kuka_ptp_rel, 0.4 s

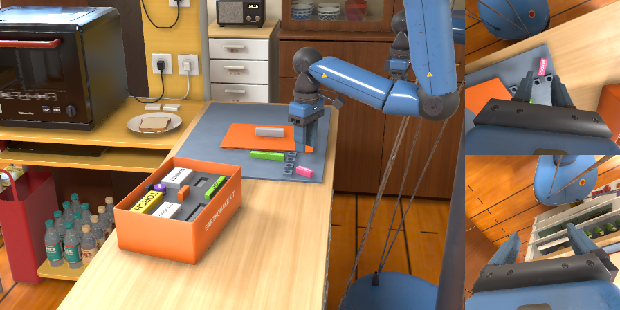R joints 1 -50 144 0 -94 -1, 145 -217 121, 0 0 -100, 0 100 0, 94. L joints -3 -20 127 0 -107 -14, 305 206 99, 0 0 -100, 29 96 0, 37. Torso joints 794. Base. Camera -122 1528 707, 40 -82 -42, -90 -42 -3

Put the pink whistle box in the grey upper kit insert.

R: PTP_REL {A1 -0.06, A2 0.06, A3 -0.02, A4 0.00, A5 -0.06, A6 0.06}
L: PTP_REL {A1 0.61, A2 -0.15, A3 -3.82, A4 0.45, A5 3.36, A6 -1.00}
L: GRIP(34.5)
